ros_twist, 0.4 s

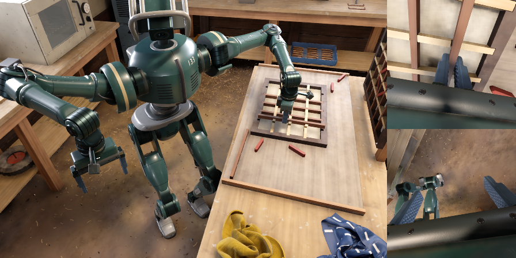R 370 -388 1071, 0 0 -100, 0 -100 0, 110. L 308 421 858, 3 2 -100, 60 -80 0, 11. Base. Camera 967 -420 1715, -65 36 -67, 52 85 -5

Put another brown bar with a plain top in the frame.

right_twist: {linear: {x: 0.000, y: 0.000, z: 0.000}, angular: {x: 0.00, y: 0.00, z: 0.00}}
right_gripper: {position: 0.110}
left_twist: {linear: {x: -0.001, y: -0.002, z: -0.017}, angular: {x: -0.02, y: 0.01, z: 0.11}}
left_gripper: {position: 0.000}
cmd_vel: {linear: {x: 0.000, y: 0.000}, angular: {z: 0.000}}
